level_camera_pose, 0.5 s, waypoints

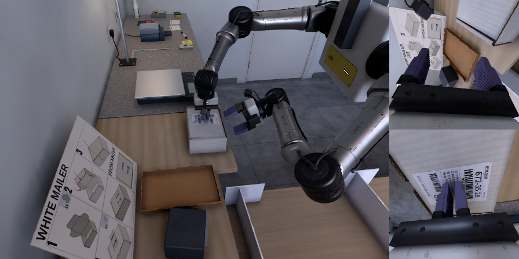R 46 644 851, 0 100 0, -100 0 -8, 8. L 140 568 708, -87 50 -6, 50 87 4, 79. Camera 741, 0 65 76, 100 0 0
R512661463500600500400500492008 L535642427413550494550587504079

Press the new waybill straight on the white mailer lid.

R520663463500600500400500492009 L535642427414550494550587503080
